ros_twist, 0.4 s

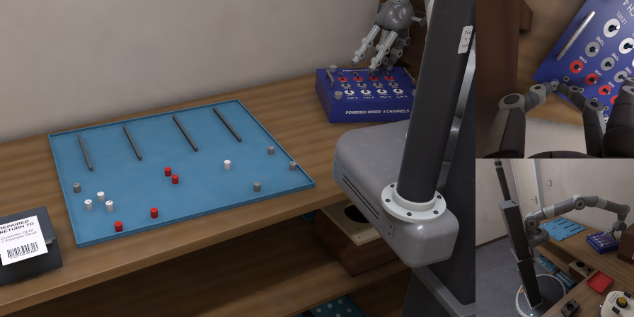R 734 -335 905, 0 0 -100, -33 94 0, 8, tips 0 -16 175, 30 124 158, 0 15 178, -30 125 157. Base. Camera -567 600 1549, 79 -28 -55, -33 -94 0

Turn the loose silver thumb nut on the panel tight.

twist: {linear: {x: 0.001, y: 0.000, z: -0.012}, angular: {x: 0.01, y: 0.01, z: -1.34}}
gripper: {position: 0.009}
thumb: {thumb_x: 0.000, thumb_y: -0.003, thumb_z: 0.003}
index: {index_x: 0.000, index_y: 0.000, index_z: 0.000}
middle: {middle_x: 0.000, middle_y: 0.000, middle_z: 0.000}
ring: {ring_x: 0.000, ring_y: 0.000, ring_z: 0.000}
cmd_vel: {linear: {x: 0.000, y: 0.000}, angular: {z: 0.000}}
